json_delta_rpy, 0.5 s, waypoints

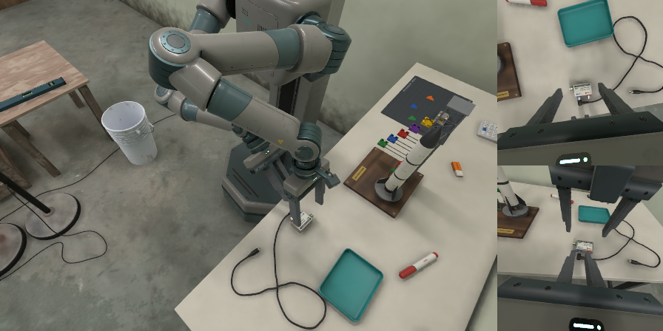R 325 417 868, -6 79 -61, 100 8 1, 23. L 329 497 888, -2 26 -97, 100 9 0, 90. Camera 681 664 1612, -35 -45 -82, -79 61 0

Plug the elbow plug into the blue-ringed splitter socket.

{"right": {"position": {"x": 3.5, "y": -48.8, "z": 41.5}, "rotation": {"roll": -0.1, "pitch": 0.0, "yaw": 0.2}}, "left": {"position": {"x": 0.5, "y": -6.2, "z": 39.5}, "rotation": {"roll": -0.1, "pitch": 0.2, "yaw": 0.1}}}
